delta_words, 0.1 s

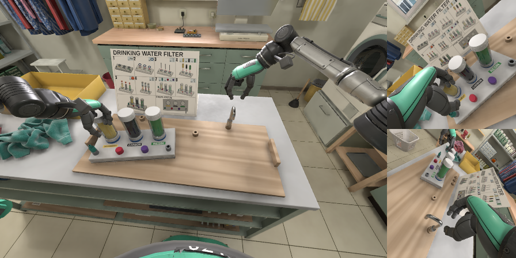R 169 336 485, 0 100 0, -99 0 15, 26, tips 15 27 125, 24 67 125, 7 67 125, -10 40 66, -22 39 60. L -307 361 340, 0 100 0, -13 0 -99, 40, tips 15 -19 124, 23 -74 125, 7 -74 125, -10 -41 65, -21 -40 59. Base. Head 7 45. Camera 1392, 0 74 68, 100 0 0

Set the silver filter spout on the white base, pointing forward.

R left 4 down 9 away 3 ccw 2 tipright 1 close 1t500500500i500500500m500500501l500500500 L left 26 up 39 away 11 cw 6 open 1t500500500i500500500m500500500r500501500l500501501 B500500500
